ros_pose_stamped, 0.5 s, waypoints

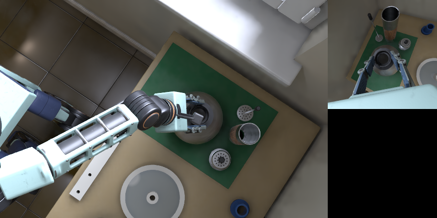R 528 380 175, 41 32 -85, 61 -79 0, 57. Base. Camera 485 252 1345, -4 7 -100, 82 57 1
pose: {position: {x: 0.5283, y: 0.3801, z: 0.1753}, orientation: {x: -0.912, y: -0.308, z: -0.256, w: 0.087}}
gripper: {position: 0.0569}
base: {forward: 0.0000, left: 0.0000, turn_left: 0.000}

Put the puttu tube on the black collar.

pose: {position: {x: 0.5283, y: 0.3801, z: 0.1743}, orientation: {x: -0.912, y: -0.309, z: -0.257, w: 0.083}}
gripper: {position: 0.0781}
